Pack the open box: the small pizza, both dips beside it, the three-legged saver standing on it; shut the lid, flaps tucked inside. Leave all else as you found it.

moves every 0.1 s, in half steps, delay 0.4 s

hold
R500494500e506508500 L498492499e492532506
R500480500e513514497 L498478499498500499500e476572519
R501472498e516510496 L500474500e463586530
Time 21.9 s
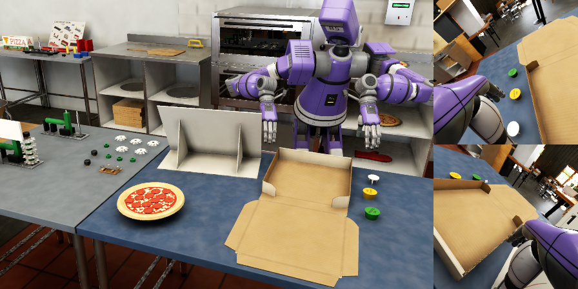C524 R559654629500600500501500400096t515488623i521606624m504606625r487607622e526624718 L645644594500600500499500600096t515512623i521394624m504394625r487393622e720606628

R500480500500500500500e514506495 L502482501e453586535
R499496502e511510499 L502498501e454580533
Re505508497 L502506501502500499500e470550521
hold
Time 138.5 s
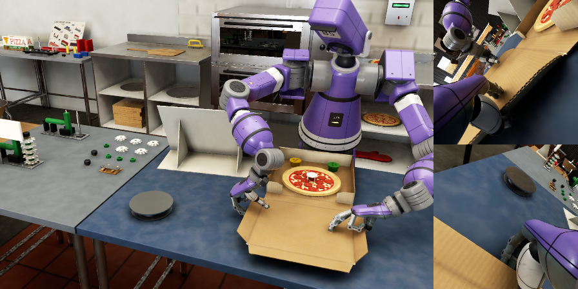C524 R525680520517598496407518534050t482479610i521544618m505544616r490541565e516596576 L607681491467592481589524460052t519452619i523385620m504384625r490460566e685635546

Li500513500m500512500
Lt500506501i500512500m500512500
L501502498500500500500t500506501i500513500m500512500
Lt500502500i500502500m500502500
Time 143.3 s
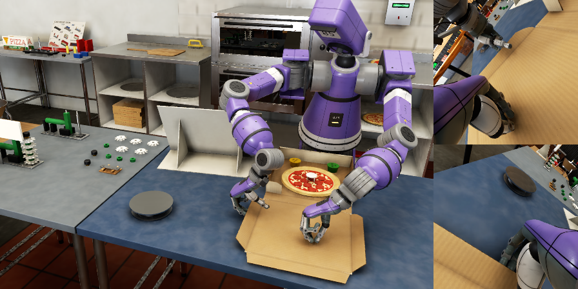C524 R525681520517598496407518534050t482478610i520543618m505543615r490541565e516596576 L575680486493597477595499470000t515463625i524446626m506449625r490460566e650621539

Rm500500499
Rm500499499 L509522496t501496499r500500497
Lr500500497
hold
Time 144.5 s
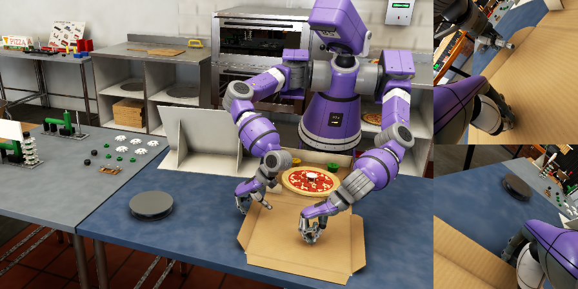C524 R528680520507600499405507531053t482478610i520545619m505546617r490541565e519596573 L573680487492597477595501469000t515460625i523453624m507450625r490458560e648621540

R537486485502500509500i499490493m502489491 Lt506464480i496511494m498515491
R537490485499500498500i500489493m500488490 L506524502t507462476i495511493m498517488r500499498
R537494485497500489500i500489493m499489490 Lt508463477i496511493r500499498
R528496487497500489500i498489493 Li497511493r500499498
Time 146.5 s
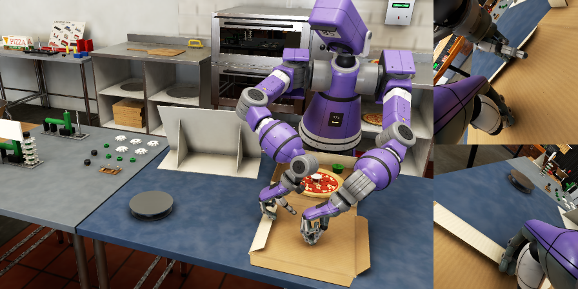C524 R547681514512599498406512531043t482478610i519534612m505537610r490541565e531599564 L574681486493597476595500470000t513455623i521458622m506451624r490457556e648620540

Ri500508504m498515509
R493508502i500512505m497515509 L505516503
R489512503i499514506 L510498503
R484516506i500515507m497515509e498500501 L520478503
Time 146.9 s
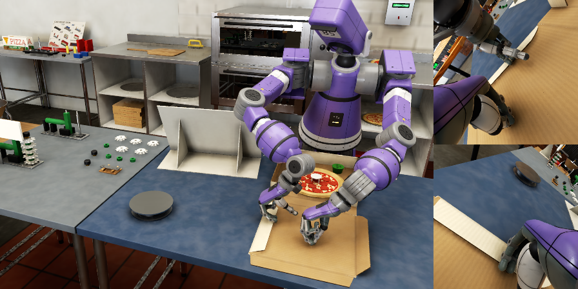C524 R548683513517598496407518531047t482478610i520539615m505542614r490541565e528600565 L575681486493597477595500470000t513455623i521458622m506451624r490457556e648620540

R483520508i502515507m499514509 L532458504t507466480i496513493m498517489
R488524507502500501500i503513507m501512508 L548454505499500502500t507467480
R490526506i503511506m501511507 L563464504501502504500t506469481i496513493e590502489
R490528506i503510506m502509507 L574472503502502507500t505472484i496512494m498515491
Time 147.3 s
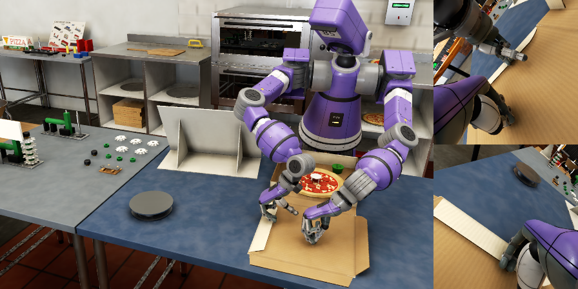C524 R548682513518598496407518531051t482478610i520543617m504545615r490541565e528600565 L576680486494597477595499470000t514454622i522455623m506451624r490457556e650621539

R491528504m501509507 L582482501501504511500
Ri502513507m500509507 L589492501501504513500t505476487i497510495m498513492r500499499
R493526502i501516508m499511508 L593502500500506515500t504485492i499505498m498509495r500499498
Ri500516508m498512509 L594504498502506517500t504490495i501502499m498506497r500499498
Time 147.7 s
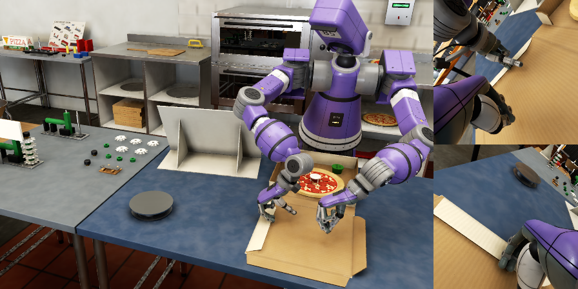C524 R547682513517598496406518531050t482478610i520541616m505544614r490541565e528599566 L588671488491597476595501469000t514453622i523454624m506451624r490457556e666622537

Ri499516508m497513509 L594504498502506515500t504492495i502501499m498505497r500499498
Rm497515509 L583504499501504513500t502502499i501497501m501500500r500499498
L546504498502502509500t501503500i501496502m501499501r500500501
Ri501516508m499515509 L513504497r500501503
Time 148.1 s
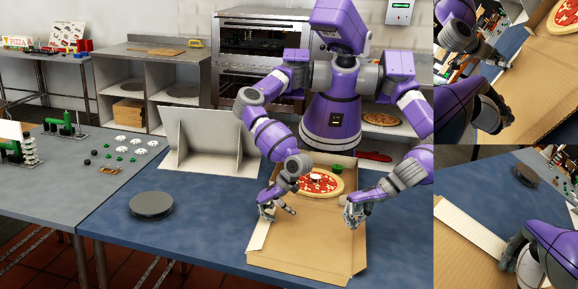C524 R546683513517598496406518531048t482478610i520539615m505542613r490541565e527600566 L608669489480595476593511466000t513454622i523454624m505450625r490456555e687625540

Ri503516508m500515509 Lr500502505
Li500501500r500502504
Ri504516508m502514509 Lt502484493i498509496m499508495r500501503
Lt504470484i495516492m498515490r500500501
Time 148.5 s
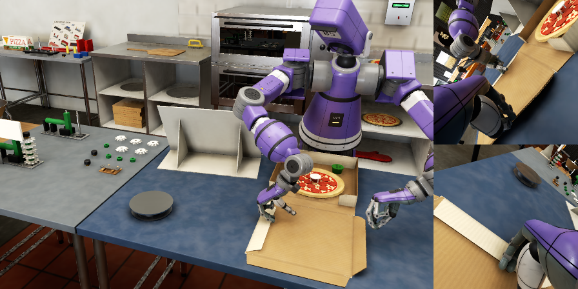C524 R547682513517598495406518530049t482478610i520540616m505543614r490541565e528600566 L622669489471593477591519464000t515457622i525450625m505449625r490456554e700628546

Ri503516508m501514509 L495504495t505469482i495514492m499515490r500499498
Ri501516508m499514509 Lt504479488i499510495m499511494
Ri500516508 Lt504486492i505508496m496507496r500499497
Ri499516508m498514509 Lt502496497i504503499m495503498r500499498
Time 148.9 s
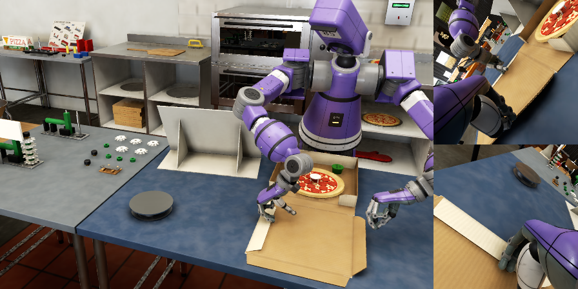C524 R547682513517598496406518531049t482478610i520540616m505543614r490541565e528600566 L622669489471593478591519464000t514455621i525453625m504451624r490458559e699628546

Ri498516508m497514509 L497502497t500505500i500495502m497499501r500499498
Ri499516508 Lt500507502i500495502
Ri501516508 L497502497t502499499i503489503m499488502
Ri502516508m499513509 Lt502496499i501489503m499489501
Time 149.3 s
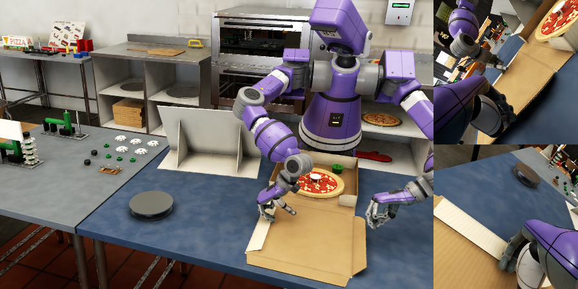C524 R547682513517598495406518531049t482478610i520540616m505543614r490541565e528600566 L621669489471593478591519464000t515452620i526454624m505450625r490457556e699628546

Ri503516508m500513509 Lt502495499i500490503m500489501
Ri504516508m501513509 Lt501497500i500483502m501480506
Lt500498500i498486501m501480505
Li497486500m500482502
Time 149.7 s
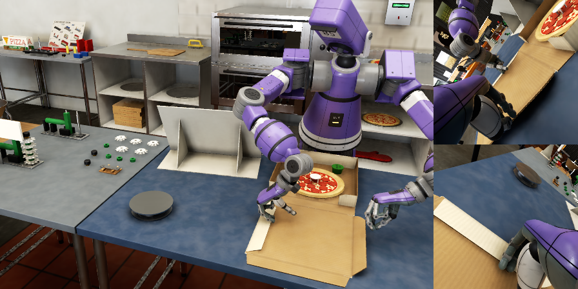C524 R547682513517598495406518530049t482478610i520540616m505543614r490541565e528600566 L621669489471593478591519464000t516455620i528444627m503443626r490456555e699628546

Ri502516508 Li496485499m500486499
Ri500516508m499513509 Lt500499501i496482498m500487499
Rm498513509 Li497481497m500486498
Ri499516507m498512508 Lt500499501i498482496m500487497
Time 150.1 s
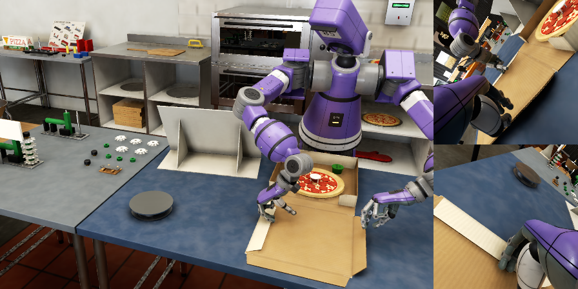C524 R547682513517598496406518531049t482478610i520540616m505543614r490541565e528600566 L621669489471593478591519464013t517451619i526426629m504420632r490456555e699628546

Rm497512508 Li500483495m500488497
Li500486495m500487496
Ri501516508m498512508 Lm500488496
Ri503516508m500512508
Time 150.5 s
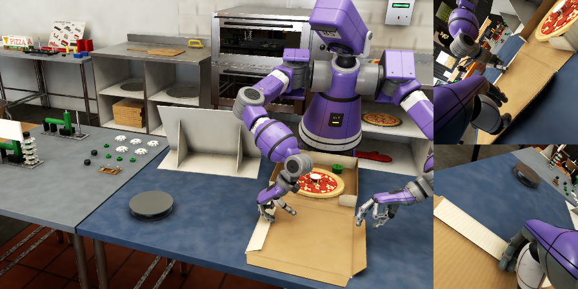C524 R547682513517598495406518531049t482478610i520540616m505543614r490541565e528600566 L621669489471593478591519464032t517450620i522403627m504403630r490456555e699628546

hold
Ri504516508m501512508
hold
Ri503516508m501511508 L498502499
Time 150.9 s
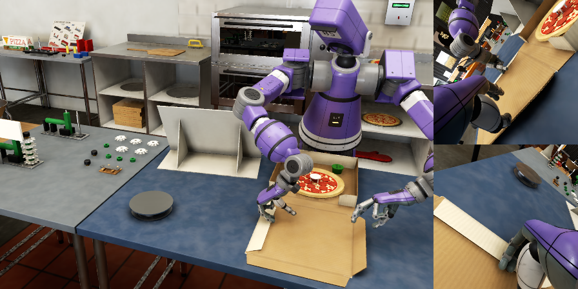C524 R547682513517598495406518530049t482478610i520540616m505543613r490541565e528600566 L621669489471593478591519464048t517450620i522387621m504387625r490456555e699628546

Ri501516508m500511508
Ri500516508m498511508
L497504497
R495526505i499516508m497511508 L493524496499500498500e494500498
R497526505 L489546495499500496500
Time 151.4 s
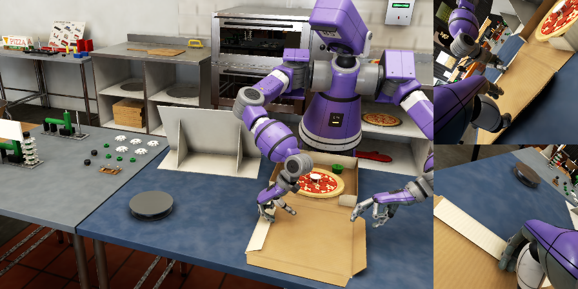C524 R547682513517598496406518531049t482478610i520540616m505543613r490541565e528600566 L621669489471593478591519464049t517450620i522387621m504385624r490456555e699628546

Ri500516508m499510508 L486552496500500494500
R498526506i502516508m500510508 L484548500498500493500
R500526506i503516508 L479530503496498491500
R501528504i504515507m501509507 L471510507495496486500
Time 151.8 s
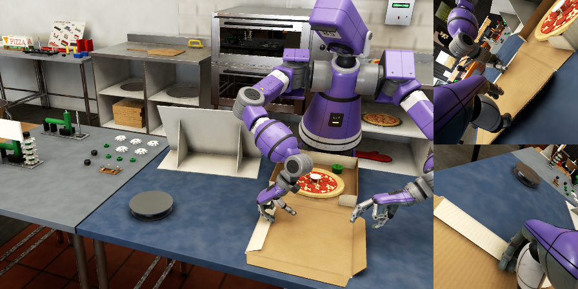C524 R547682513517598495406518530049t482477610i520540616m505543613r490541565e528599566 L621670489472593478591519464049t517450620i522387621m504385624r490456555e698628546

Ri504515507 L471494507492494481500
L473488507492492475500
Ri502515507m500508507 L472484505491490473500t502496497
Ri500515507m499507507 L469484508491492473500
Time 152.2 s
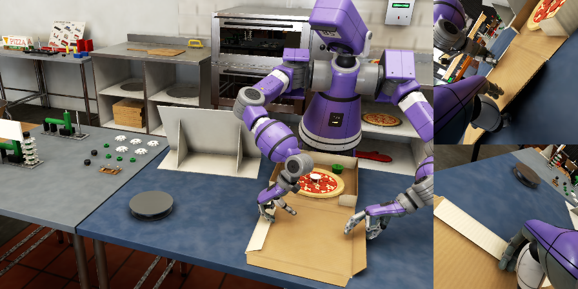C524 R547682513517598496406518531050t482477610i520541617m505544614r490541565e528599565 L618681489477594476592513464049t517450620i522387621m504385624r490456555e694630546

Rm499506506 L466486510494494482500
Ri499515507m498506506 L464488509t502490495
Ri499515507m498505506 L464492509502502507500t502484493
Rm499505506 L464496511506506516500t502480491
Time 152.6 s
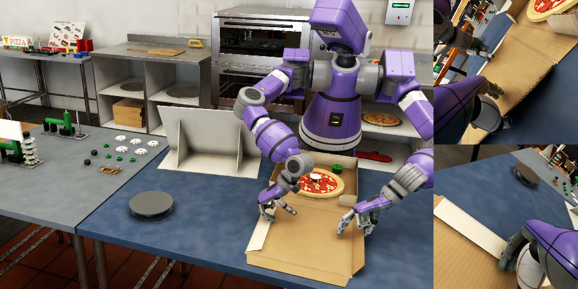C524 R547682513517598496406517531050t482477610i520541617m505544614r490541565e528600565 L614679490493595470595497468052t517453622i522387621m504385624r490456555e692627543

Ri501515507m500505506 L473498509505506514500
Ri503515507 Lt502480491
L487500503
Ri504515507m501506506 L487500503
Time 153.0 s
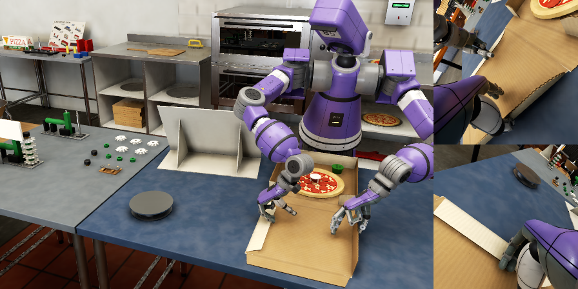C524 R547682513517598496406517531050t482477610i520541617m505544614r490541565e528600565 L609676492503594467595488472058t519458623i522387621m504385624r490456555e688626541

Rm501507507
Ri503515507m501508507
Ri501516507m500510507
Ri500516507m499511508 L487500503503502505500
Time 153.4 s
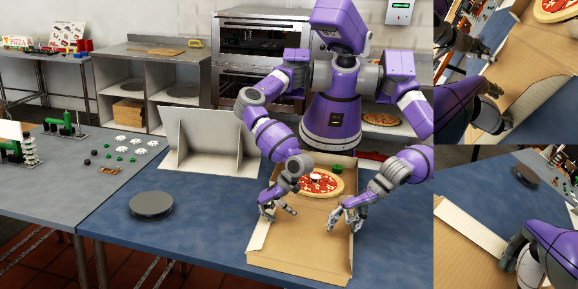C524 R547682513517598496406517531049t482477610i520541617m505543614r490541565e528600565 L606676493497595469595493470055t519456622i522387621m504385624r490456555e688627541

Ri499516507m498512508 L478504506504504509500
Ri498516507 L471510509506506516500
Ri499515507m497510507 L471520507509508521500
Ri501513506m498508506 L478528505510508525500e493522513
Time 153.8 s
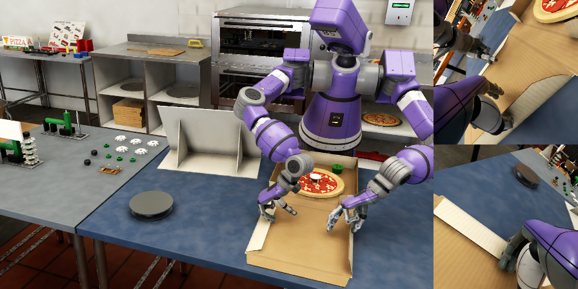C524 R547682513517598496406517531050t482477610i520541617m505543614r490541565e528600565 L606676493497595469595493470055t519455622i522387621m504385624r490456555e688627541

Ri503512506 L482536506508508525500
Ri503510505m498508506 L484538504509508521500
Ri503509505 L491530504
Ri503509505 L496516499
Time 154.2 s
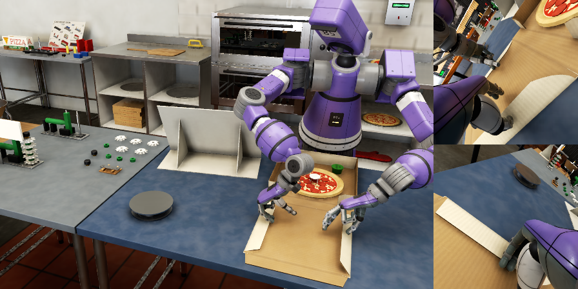C524 R547682513517599495406517531053t482477609i519545618m504546616r490541565e528599565 L603678494484595473594506466055t518455622i522387621m504385624r490456555e686629543

Ri502511505
Ri501512505 L501508498500500500500
Ri500513505
Ri499513505m498507506 L507512496
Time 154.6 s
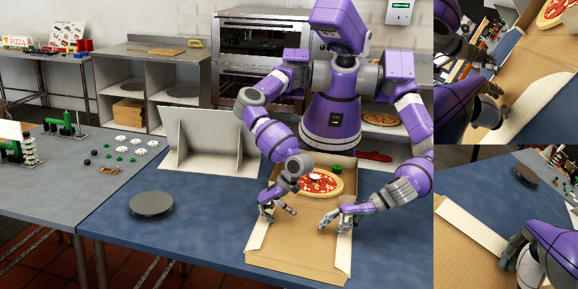C524 R547682513517599496406517531051t482477609i521542618m505544614r490541565e528600565 L600683495472593478591519462035t519436612i521387621m504385624r490456555e685633545

R500526506i499513505 L512514495
R494516509502502499500i499513506 L507504496502502501500
R484506512502504499500 L501490496501504502500
R477494517500506500500i501512506 L497480497501504504500
R473484516i503510506 L501478498
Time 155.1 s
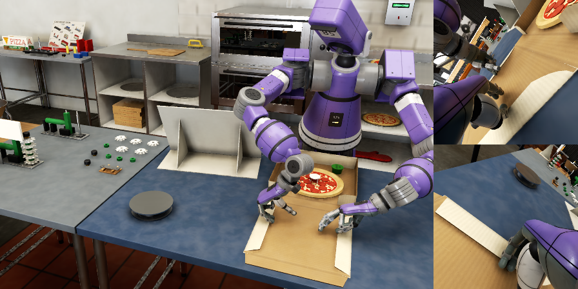C524 R547682513517598496406517531051t482477609i520543617m504545614r490541565e528599565 L600683494471593478591519462033t519434611i521387621m504385624r490456555e685634545

R472474511i502506503m499505503 L512482495
R475468510i502499500m499504503 L521484491
R470462511i500492496m499504503 L525490490
R470462511i498490494m499505504e478472519 L525496492
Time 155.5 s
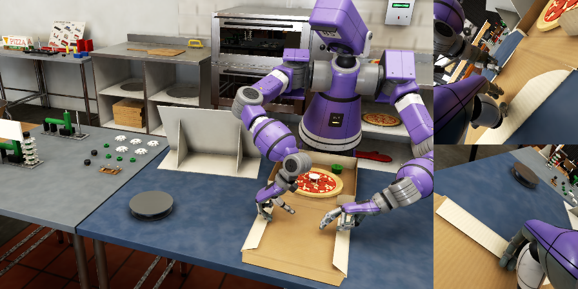C524 R545682514517598496407518532054t482477609i520546619m504547617r490541565e526599567 L600681494469593479590521461032t520433610i521387621m504385624r490456555e685633545

R477470508i498495497m499505503 L532502490500498494500
R484480504i499500500 L532506488497496489500
R493492502 L519506492496498491500
hold
